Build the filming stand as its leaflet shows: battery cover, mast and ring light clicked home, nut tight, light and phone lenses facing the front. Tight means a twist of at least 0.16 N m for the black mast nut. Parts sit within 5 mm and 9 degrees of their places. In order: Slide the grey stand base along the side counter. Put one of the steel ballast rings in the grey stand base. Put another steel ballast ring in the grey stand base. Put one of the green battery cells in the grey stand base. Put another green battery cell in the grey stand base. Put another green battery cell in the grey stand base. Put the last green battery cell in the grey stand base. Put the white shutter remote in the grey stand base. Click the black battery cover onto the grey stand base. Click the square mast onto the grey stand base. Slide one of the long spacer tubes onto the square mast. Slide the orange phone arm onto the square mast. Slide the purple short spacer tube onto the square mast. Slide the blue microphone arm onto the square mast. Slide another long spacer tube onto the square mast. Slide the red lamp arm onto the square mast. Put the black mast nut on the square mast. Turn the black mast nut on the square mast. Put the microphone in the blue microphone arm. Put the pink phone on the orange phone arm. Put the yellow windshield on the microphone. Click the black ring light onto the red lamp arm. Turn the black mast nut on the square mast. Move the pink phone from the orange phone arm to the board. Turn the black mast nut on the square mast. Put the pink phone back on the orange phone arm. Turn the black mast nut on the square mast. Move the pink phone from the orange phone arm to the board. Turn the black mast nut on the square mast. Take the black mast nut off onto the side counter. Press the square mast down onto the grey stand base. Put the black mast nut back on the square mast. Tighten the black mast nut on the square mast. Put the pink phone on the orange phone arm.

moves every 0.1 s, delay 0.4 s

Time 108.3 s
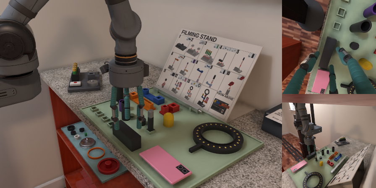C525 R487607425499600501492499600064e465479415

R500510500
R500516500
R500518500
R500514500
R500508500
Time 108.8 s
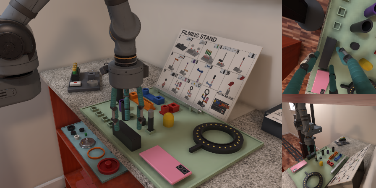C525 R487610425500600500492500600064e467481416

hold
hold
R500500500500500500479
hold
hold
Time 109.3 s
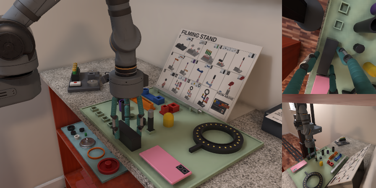C525 R487615425500600500492500600064e471485418

hold
hold
hold
hold
R500497500
R500493500
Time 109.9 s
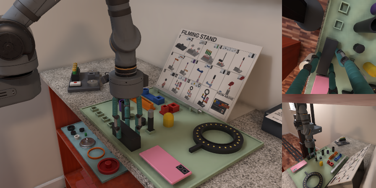C525 R487615425500600500492500600051e471485418

R500487500
R500482500
R500482500
R500487500
R500493500
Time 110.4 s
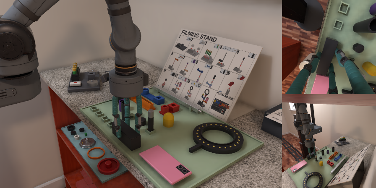C525 R487612425500600500492500600051e469483417

hold
hold
R497489508
R491479517
R483477532500502500500
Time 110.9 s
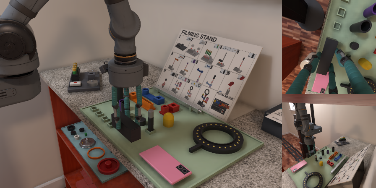C525 R487606425500600500492500600051e465479415

R476480544500503500500
R473483552499504501500
R471486554500504501500
R471489555501505501500
R470490555501506501500
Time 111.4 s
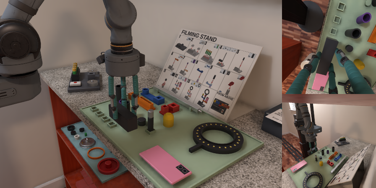C525 R482598435501600501494499600051e456472421

R470491556501506501500e487501528
R470492556501506501500e488503529
R470493556501506501500e489503531
R471493556501506500500e489505533
R471494556500506500500
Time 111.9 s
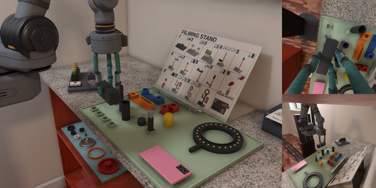C525 R466591464500600500503500600051e447470437

R470495555501507501500
R470496555501507501500
R471496555501506500500
R471497556501506500500
R470497556501506500500
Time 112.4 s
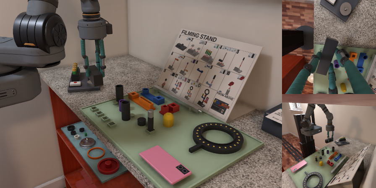C525 R450587494500600499515501599051e441473456

R470498556501506500500
R471500555501505499500
R471502555501505500500
R471504554501504500500
R473509551502503500500
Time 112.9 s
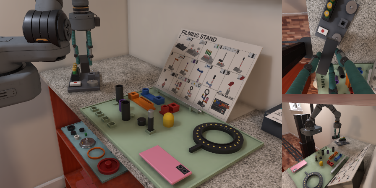C525 R433585527499600499528501596051e433479479

R477513544502502499500
R485517529
R493518515
R499512505
R500503500501501501500
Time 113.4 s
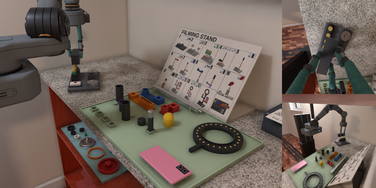C525 R419588553499600499535501594051e423491502

R500500499
R500500500500500500500
R501502500
R501508499
R500515499
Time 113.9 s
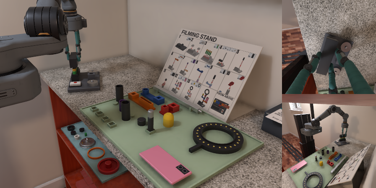C525 R416594559499600500536500593051e421495506

R500518499e501513503
R500518500
R500514500
R500509500
R500507500
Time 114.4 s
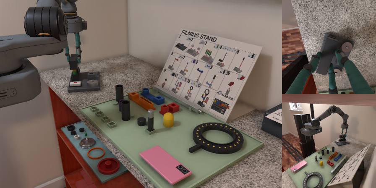C525 R415598558500600500536500593051e421498507

R500510500
R499514500
R499517500
R499520500
R499522500
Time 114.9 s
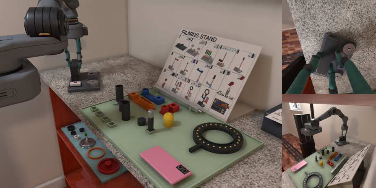C525 R416603559499600500536501593051e422501508

R500513500
hold
hold
R500508500
R500504500
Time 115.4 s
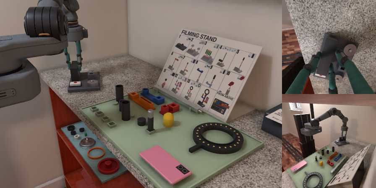C525 R416606559499600501536500593051e422503509

R500500500
R500497500
hold
hold
R500497500499500499512
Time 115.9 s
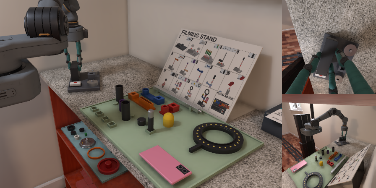C525 R416606559499600501536499593051e422502508

hold
hold
hold
R500499499
R502488497
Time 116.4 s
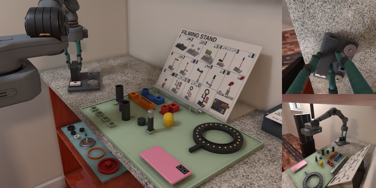C525 R416606559499600501536500593054e422501508

R505477493
R512475485
R518480477500500500475
R524487472
R528492469
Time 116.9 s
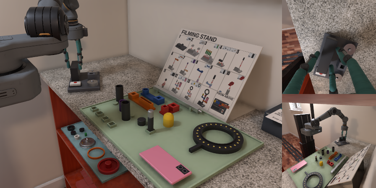C525 R416602558500600500536500593063e422498506

R536494467500502501500
R544495465500505502500
R551496466501507502500
R554497470502508502500
R556498473502509502500
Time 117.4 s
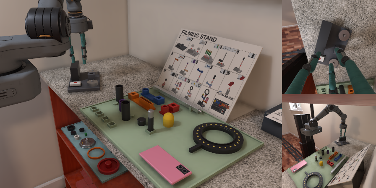C525 R430593543500600501537499593042e431488492

R557499476501510502500
R558501479501511502500
R559502480502511503500
R559503480503510503500
R559503480503510503500e535512482
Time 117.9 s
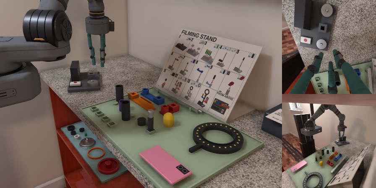C525 R456592528496600505549497587038e449484477

R559504479502511502500e534515483
R558506478502511502500
R557508477502510503500
R556509476502510503500
R555512473502509502500
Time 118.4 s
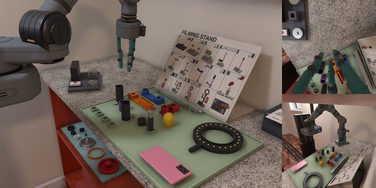C525 R488593517492599510566497576038e468489468

R552515471502508502500
R545520471501506501500
R536524475501505501500
R521525486
R509522495
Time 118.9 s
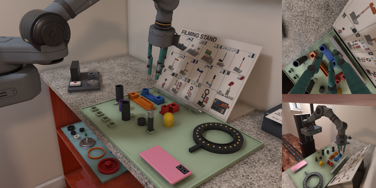C525 R519598503488598515578500562038e487501460

R502513501
hold
R499500500
hold
hold
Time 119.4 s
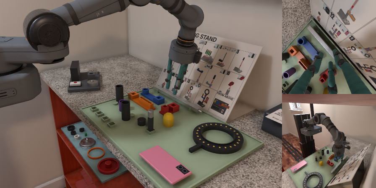C525 R532610495487598517582501558038e495513457

hold
hold
R500504501
R500509503
R499515504
R498519504
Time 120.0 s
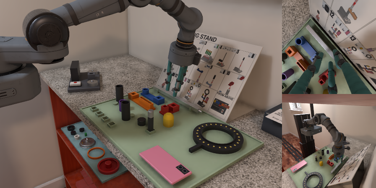C525 R532610495488598517582500558038e495512457

R498516503
R498511501
R499505500500501499500
hold
R500499500500500500500
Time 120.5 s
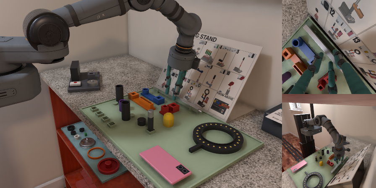C525 R531617496487598517582500558038e496517459

R501499500500500500480
hold
hold
hold
hold
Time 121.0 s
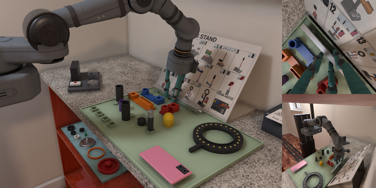C525 R531619496488598517582500557038e495517459

hold
hold
R500496500
R500492500
R500485500
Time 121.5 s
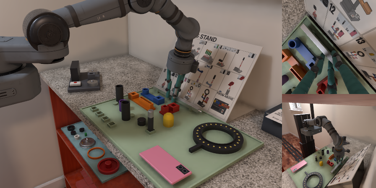C525 R531619496488598517582500557026e495517459

R500480500
R500481500e497492497
R500487499
R500494500
hold
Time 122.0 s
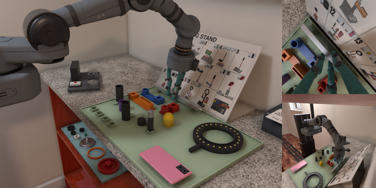C525 R531613497488598518582500557026e494513458

hold
R500499500
R499498501
R493492507499499500500
R485485515497498501500
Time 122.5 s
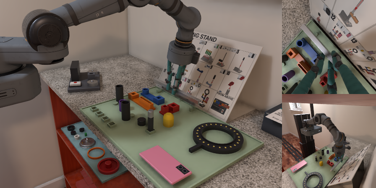C525 R531610497488598517582500557026e494512457

R474481524492493502500
R465479531485488503500
R460480533480485502500
R458481532477483500500
R459482528476482496500
